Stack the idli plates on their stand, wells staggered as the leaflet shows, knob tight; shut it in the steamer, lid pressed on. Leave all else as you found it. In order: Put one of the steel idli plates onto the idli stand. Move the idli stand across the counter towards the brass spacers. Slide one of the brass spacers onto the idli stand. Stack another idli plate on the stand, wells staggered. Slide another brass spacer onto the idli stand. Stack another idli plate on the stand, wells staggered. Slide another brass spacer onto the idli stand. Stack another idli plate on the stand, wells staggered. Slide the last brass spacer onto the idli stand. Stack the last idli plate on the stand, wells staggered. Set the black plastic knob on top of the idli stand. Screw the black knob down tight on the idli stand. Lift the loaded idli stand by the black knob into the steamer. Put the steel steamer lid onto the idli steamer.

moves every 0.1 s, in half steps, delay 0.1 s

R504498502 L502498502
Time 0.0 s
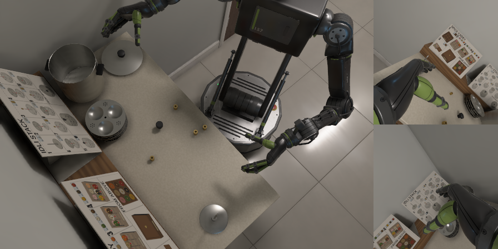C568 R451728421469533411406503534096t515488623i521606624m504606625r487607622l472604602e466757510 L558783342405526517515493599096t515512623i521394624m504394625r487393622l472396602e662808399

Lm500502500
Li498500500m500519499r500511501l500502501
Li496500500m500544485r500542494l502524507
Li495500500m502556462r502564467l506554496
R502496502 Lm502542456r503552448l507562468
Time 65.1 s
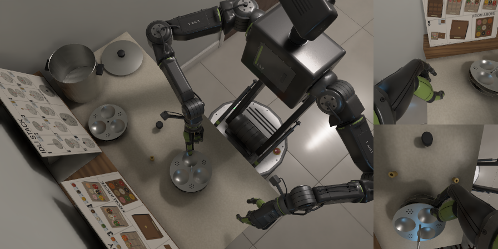C568 R511816351506559419503581559000t515535624i522547625m506547623r490543556l478542551e481754442 L556798295461587531563500578031t515485625i515421626m507456574r490460566l478461560e665773313

R500494502500500500500t500496500i501506501m501504500
R500496504t500491500i500515501m501516501r500499502l500499501
R500496504t501489500i501522500m500517502r501497503l501498504 L499496506
R501494508t500494500r500498506l500498503 L491488525500502500500
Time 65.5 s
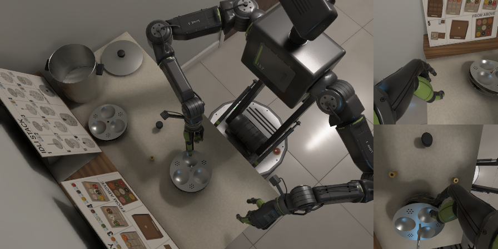C568 R511816351506559419503581559012t515528624i522554626m507556624r490542557l478542552e481753442 L556798295461587531563500578031t515485625i515421626m507456574r490460566l478461560e665773313

R500490514t500501500i501509499r500499504l501498505 L478480551502506502500
R498486520t500504500i501501500l500500503 L463484579502510502500
R497484525i501498501m500501500r500500502l500500503 L454494600504514503500
R498480531r500500502l500500502 L449498611504514503500
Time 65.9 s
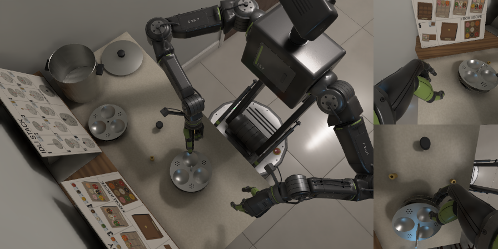C568 R511814354506559419503581559026t515526624i523567625m506565625r490541561l478540556e480752444 L552796305462586534566500575031t515485625i515421626m507456574r490460566l478461560e660776312

R494474535500504498500r500500502 L449498611504514503500
R472472532505530493500r500500502 L451498609504514503500
R445474525511558489500r500500502l501500501e496478515 L451498609504514503500
R428482521512572486500r500500502 L449498609502514504500
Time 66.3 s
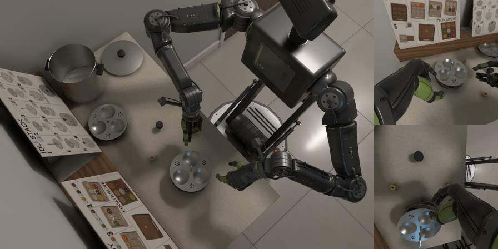C568 R506809361495561421515579560024t515527624i524566626m506566625r490540564l478540558e479750450 L539796332464583542574499567031t515485625i515421626m507456574r490460566l478461560e646787312

R420492522512574486500 L449500609502514504500
R418496522512572486500r500500501l500499501 L452504606504514503500
R418496522512572486500 L456510602504512503500
R418494520512572486500 L462530587504512503500
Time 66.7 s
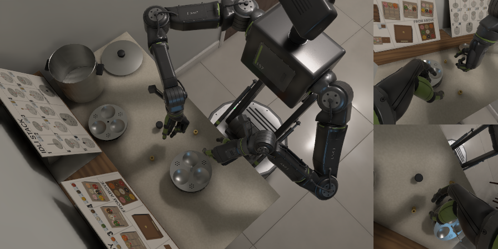C568 R489808365467570436550570551024t515527624i524566626m506566625r490540566l479539559e478747452 L529796352466582547580499560031t515485625i515421626m507456574r490460566l478461560e626797317

R418494518513572488500 L468556570502510502500
R417494516513572488500 L478584551502510502500
R417494516513572488500 L486598536502508504500
R415494516512572486500 L493586525502506504500e529528527
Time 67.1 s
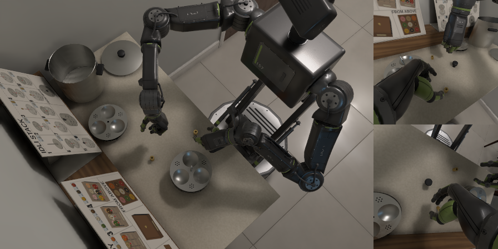C568 R467807371448581473580558516024t515527624i524566626m506566625r490540566l478539560e478747450 L521811370469580552585499552031t515485625i515421626m507456574r490460566l478461560e619805325

R417500516513572488500 L496564517502504502500
R427524515511566491500 L499534506
R439550511509556491500
R459560509507540493500
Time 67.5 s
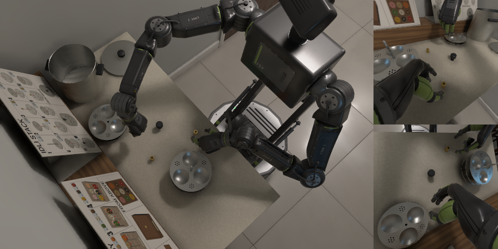C568 R451810375450587505585549481024t515527624i524566626m506566625r490540566l478539560e480749442 L520822373470579553587500550031t515485625i515421626m507456574r490460566l478461560e624810330

R478554505506526497500
R492530503502512500500
R500508502
L502498502
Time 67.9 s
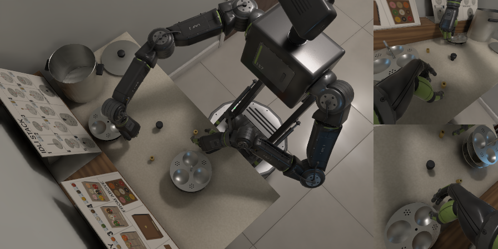C568 R445821377458589519581546465024t515527624i524566626m506566625r490540566l478539560e483755435 L520822373470579553587500550031t515485625i515421626m507456574r490460566l478461560e624810330

R502498500500500502500
hold
hold
hold
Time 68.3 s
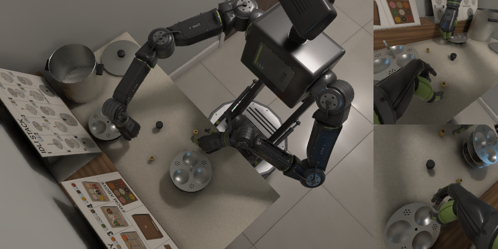C568 R445822376457588519581547465024t515527624i524566626m506566625r490540566l478539560e483755435 L520823373469579553587500550031t515485625i515421626m507456574r490460566l478461560e624810330

hold
R504496502
L502496500
hold
hold
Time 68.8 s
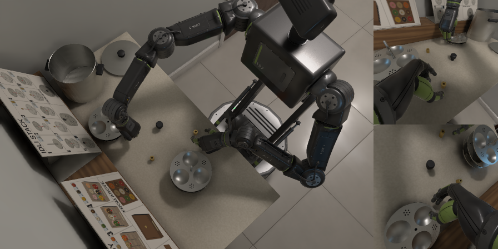C568 R445821376457588519581547465024t515527624i524566626m506566625r490540566l478539560e483755435 L520822373469579553587500550031t515485625i515421626m507456574r490460566l478461560e624810330

hold
R499516506 L498504500t500495500i500506500
R495534509 L494512501500502500500
R495534509 L493518507t500495500
R497524504 L492522513t500499500
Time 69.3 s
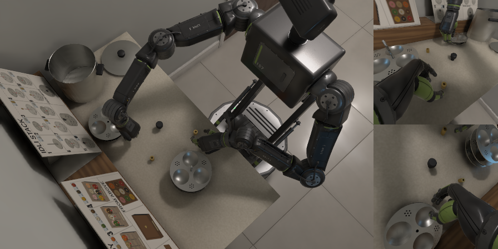C568 R445824377457588519581547465024t515527624i524566626m506566625r490540566l478539560e483757434 L519823372470579553587500550028t515483625i515424626m507456574r490460566l478461560e623810330

R498516502 L492526519t500492498i501509498m500500499r500500499l501500499
R502510502 L492526521t500497500i500502500m499500500r500501500l501500500
R510504499 L494518517t501491498i501509498m500500499r500500499l500500499
R516500496 L497512510t500502501i500498501m500500501r500500501l500500501
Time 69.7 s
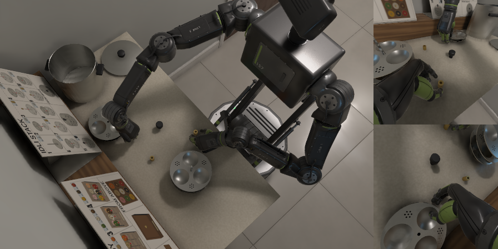C568 R444830378457588519581547465024t515527624i524566626m506566625r490540566l478539560e484760433 L517829376470579554587500549017t515476624i516432625m506456573r490460566l479461559e622813334

R519498494 Li500498500l500500501
R519496494t500501500 Li499495501l501500500
hold
Lr500500499
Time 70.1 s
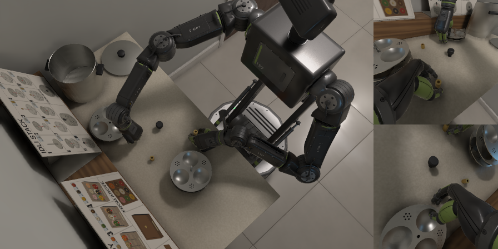C568 R447830376457588519581547465024t515527624i524566626m506566625r490540566l478539560e484760434 L516831377470579554587500549019t515477625i516430625m506456574r490460567l479461560e622814335

hold
R504498500
hold
hold
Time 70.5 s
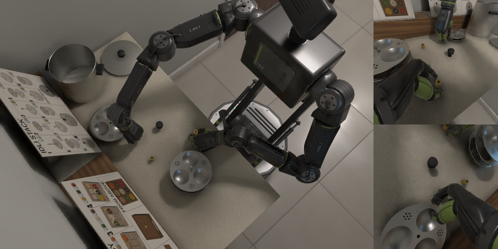C568 R447830376457588519581547465024t515527624i524566626m506566625r490540566l478539560e484759434 L516831377470579554587500549020t515478625i515429625m506456574r490460566l479461559e622814335

Lt500494500i500505500
R502498502
Lt500494500i500505500
Lt500495500i500505500
Lt500495500i500505500
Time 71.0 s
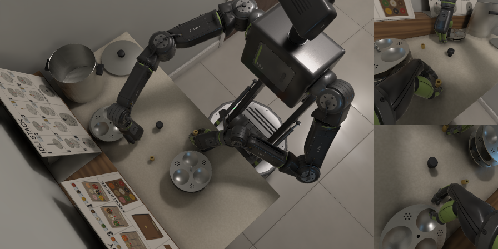C568 R447830376457588519581547465024t515527624i524566626m506566625r490540566l478539560e484760434 L516831377470579554587500549012t515472625i515434625m506456574r490460566l479461559e622814335

Lt500495500i500505500
Lt500495500i501506500
Lt500499500i500502500
Lt500495498i501505498m500500499
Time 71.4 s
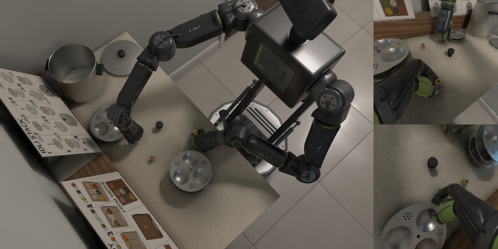C568 R447830376457588519581547465024t515527624i524566626m506566625r490540566l478539560e484760434 L516831377470579554587500549006t515468625i515438626m506456574r490460566l479461559e622814335

Rt500501500 Lt500490497i501509497m500500497r500500497l500500498
Lt501489496i502510496l500500497
Lt501489497i501510497m500500497r500500497
Li502510497m500500497r500500497l501500497
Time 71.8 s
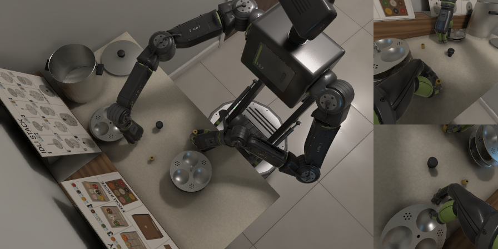C568 R447830376457588519581547465024t515527624i524566626m506566625r490540566l478539560e484760434 L516831377470579554587500549004t515467624i515439625m507456573r490460565l479461558e622814335

Lt501489497m500500497r500500497
Li502511497m500500497l501499498
Lm500500497r500500497l500500498
Lm500500497l500500498
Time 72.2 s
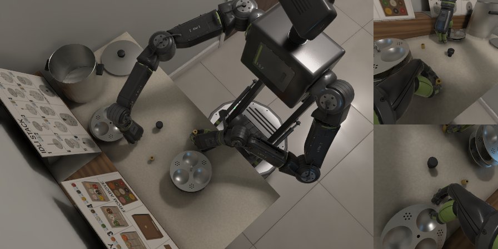C568 R447830376457588519581547465024t515527625i524566626m506566625r490540566l478539560e484760434 L516831377470579554587500549004t515466624i516439625m507456569r490460561l479461555e622814335

Lt502488496m500500497r500499497l500500498
hold
Ri500494500m500495500 L502492500m500500497l500499499
R504498500 L501468492
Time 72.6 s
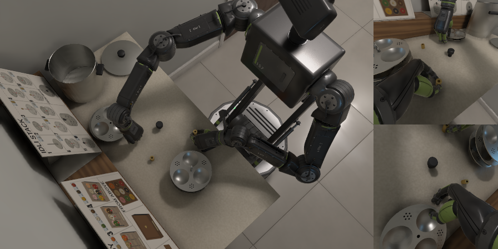C568 R447830376457588519581547465024t515527625i524566626m506566625r490540566l478539560e484760434 L516831377470579554587500549004t515466624i516439626m507456565r490459558l479460552e622814335

R506498499i500494500m500495500 L500438484500494502500t501489497i501512496m500499498r499499499l500499499
R506500499503500506500i500494500m500495500 L499412476500482502500e472486485
R506500501503500512500i500494500m500495500 L499396474500470500500e455486491
R504498500503500512500i500494500m500495500 L501390472498462498500t502489497r500498499l500499499
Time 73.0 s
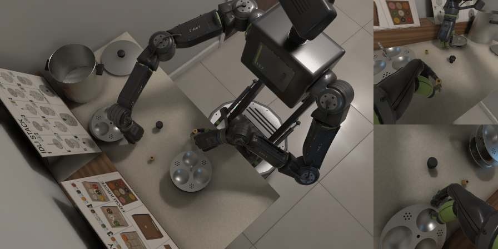C568 R448831376455587520580549465017t515527625i524559626m506560625r490540566l478539560e484759435 L516819374466578552584500555004t515466624i515440626m507455563r490459557l478459551e619812333

R502498500505500511500i500494500m500495500 L501392472498458498500
R502498502506500513500m500495500 L497406462500456500500
R504498502506500513500m500495500 L496424448500456500500
R502498502506500513500t501508499i499496498m500498499 L496454430500456500500
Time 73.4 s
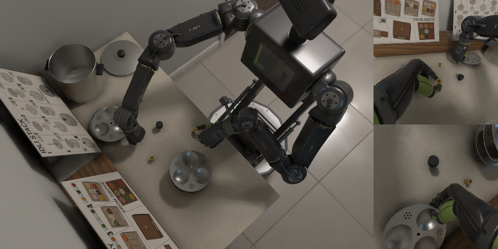C568 R448831376449583523576556467011t515528625i524553626m506555625r490540566l478539560e483758435 L515799367454579541566500575004t516466624i515440626m507455563r490457556l478458551e605808334

R504496500506500513500t501518495i497492496m499494496r500500498l501501498e503488490 L495480410498456500500e486482486
R504496500505500511500t500506500i500501500m500499500r500500501l501500500 L494498398498454498500e500486482
R504496500503500508500t500506498i499497499m500497499r500500499l500500499 L494506398500456500500
R502498500503500506500t502515495i497490496m500493497r500500498l500500498 L494506418500466500500
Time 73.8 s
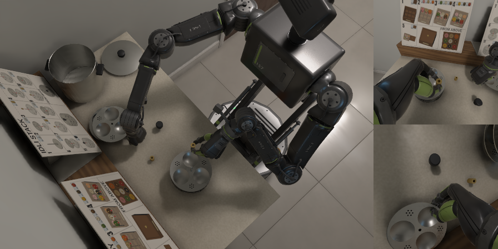C568 R448830376440576526569565469000t515535623i523549625m506549623r490540565l479539559e483756434 L513791347442579521534500594004t516466624i515440626m507455563r490457556l478458550e600805331

R500492502503500506500t503526489i495484493m499488493 L497504444498476500500
R502468502503500506500t503525489i496485493r500500497l501501497 L499500472498486500500
R502444502503500506500t504526488i496484492m498488493r500500497
R502434502503500506500t504527488m500489494l501501498
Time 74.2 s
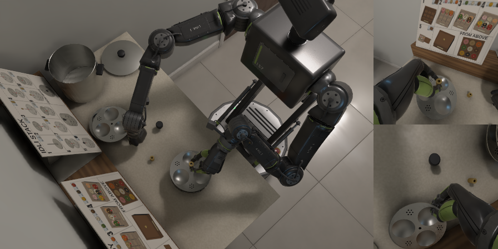C568 R447828376437572528566569471000t515536623i523547624m505547623r490540563l479539557e483754434 L512793333439579509515500599004t516466624i515440626m507455563r490457556l478458550e600804330

R504440502503500506500r500500497l500500498
R504464500l500500498
L502498500
Rr500501497l500501498
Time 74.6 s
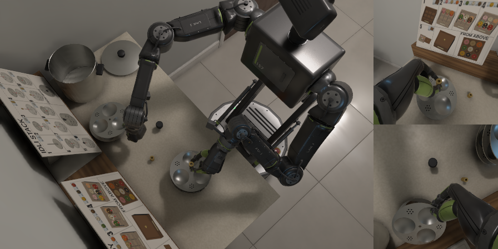C568 R448816376434570529564572472000t515536624i522547624m506547623r490540560l479540554e482748435 L512792333439579509515500599004t516466624i515440626m507455563r490457556l478458550e600804330

hold
L502500502
Rr500501499l500501499 L506504503
R502496502 L506508503
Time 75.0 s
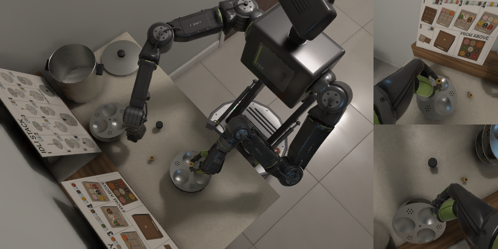C568 R447816376435570529564572472000t515536624i522547624m506547623r490541557l479541552e482748435 L512793333439579509515500599004t516466624i515440626m507455563r490457556l478458550e600804330

L504510502
Rm499490495r499501499l500500499 L502510500t500489497
L502508500
L504508500
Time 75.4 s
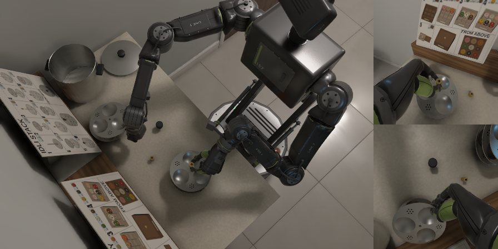C568 R447816376435570529564572472000t515536624i522547624m506547623r490542556l478542551e482748435 L512795333439579509515500599004t516466624i515440626m507455563r490457556l478458550e602805331

L504508502
L502506502
hold
L502500500
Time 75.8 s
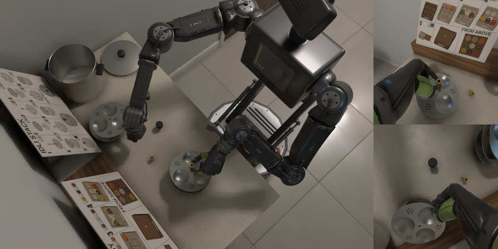C568 R447816376435570529564572472000t515536624i522547624m506546624r490542556l478542551e482748435 L512797333439579509515500599004t515466624i515440626m507455563r490457556l478458550e603806331

hold
hold
L502512502
L502526502
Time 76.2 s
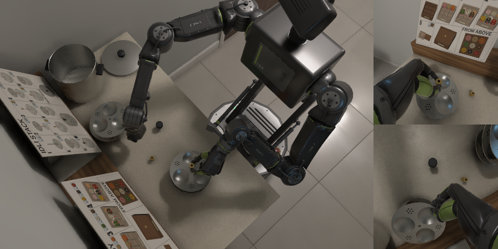C568 R447816376435570529564572472000t515536624i522547624m506546624r490542556l478542551e482748435 L512798333439579509515500599004t515466624i515440626m507455563r490457556l478458550e603806331

L504540502e524510501
L504546502
L502540500
L502530500
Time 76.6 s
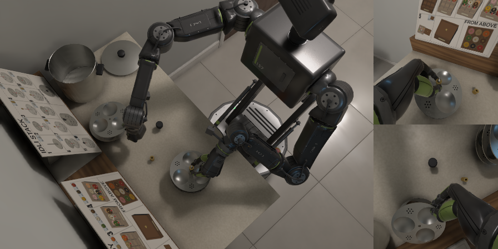C568 R447816376435570529564572472000t515536624i522547624m506546624r490542556l478542551e482748435 L512807333439579509515500599004t515466624i515440626m507455563r490457556l478458550e608809332

L502518500
L502512502
hold
hold
